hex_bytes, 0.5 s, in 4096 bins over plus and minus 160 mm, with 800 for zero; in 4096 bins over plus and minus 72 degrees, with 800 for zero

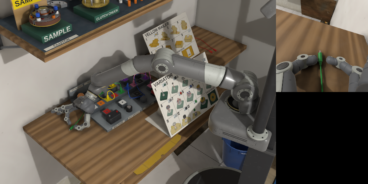R -358 1244 1268, -54 62 -57, -80 -17 57, 22, tips 0 -24 158, 30 125 157, 0 21 160, -30 125 157. Base. Camera 2116, -1 63 78, 100 1 0

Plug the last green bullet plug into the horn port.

800800800800800800EEB80083E7FB8008008008007AB801800800800800800800
